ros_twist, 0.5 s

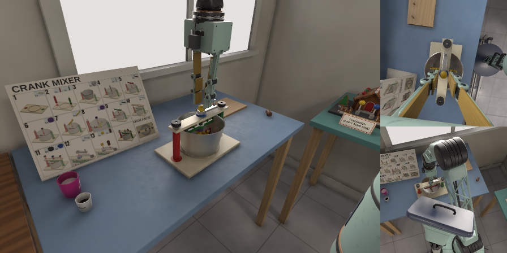R 572 287 208, 1 0 -100, -95 -32 -1, 34. Base. Camera -10 607 488, 78 -37 -51, -41 -91 3

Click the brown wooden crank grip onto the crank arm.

twist: {linear: {x: 0.038, y: -0.156, z: 0.049}, angular: {x: 0.09, y: -0.14, z: 0.18}}
gripper: {position: 0.060}
cmd_vel: {linear: {x: 0.000, y: 0.000}, angular: {z: 0.000}}
